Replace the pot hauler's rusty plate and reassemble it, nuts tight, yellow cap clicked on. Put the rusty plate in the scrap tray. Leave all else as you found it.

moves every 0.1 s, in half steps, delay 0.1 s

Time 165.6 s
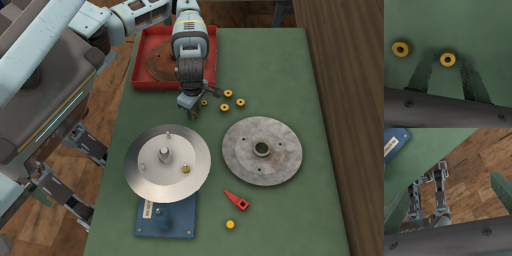C557 R417635286499600500451500413110e344587264 L491717406500600499447499415037e482654483

L498518501
L498514501
L500506500500500500463
hold
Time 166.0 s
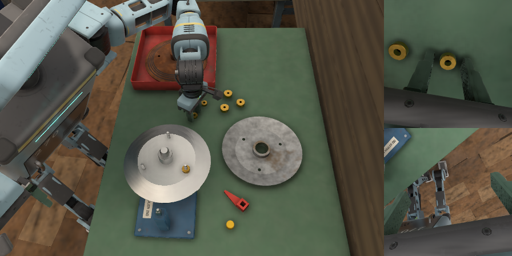C557 R418635286499600500451500413110e344587264 L491719406500600499447499415033e482655483

hold
hold
L500498500
L500486500
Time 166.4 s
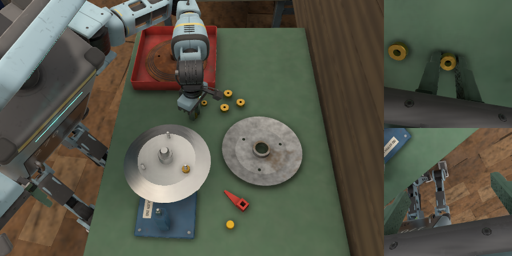C557 R418635286499600500451500413110e344587264 L491719406500600499447499415020e482655483

L500468500
L499438498500506500500
L499410496500516500500
L496394487500522500500
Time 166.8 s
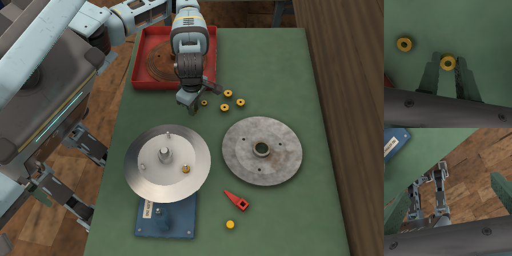C557 R418635286499600500450500413110e344587264 L490706406500600499442499418020e482652483

L491390476502524499500e525464470
L482394459502526499500
L473404443502528499500
L461428424500528500500
